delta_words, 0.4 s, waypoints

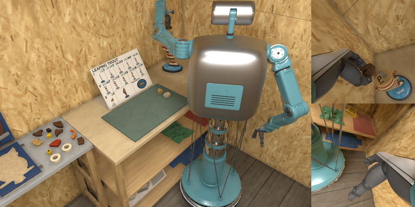R 641 1313 1250, -10 96 -26, -13 25 96, 96, tips 15 -12 123, 21 106 124, 4 106 125. L 60 739 1943, 6 100 -1, -23 0 -97, 35, tips 15 -21 124, 21 -71 125, 3 -71 125. Base. Camera 1950, -3 61 79, 100 5 0

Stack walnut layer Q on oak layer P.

Rt500500500 L right 23 down 7 near 21 ccw 1 tipleft 1 close 15t500493499i499505499m500501500 B500500500
